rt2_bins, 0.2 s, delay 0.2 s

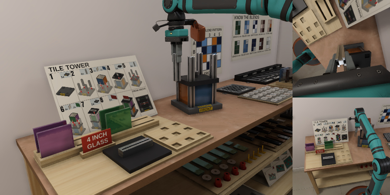R 648 148 252, 0 1 -100, 100 -5 0, 24. Base. Camera -189 709 371, 87 -42 -27, -45 -89 -5

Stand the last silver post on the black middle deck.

0 155 107 129 128 128 126 255 128 128 128
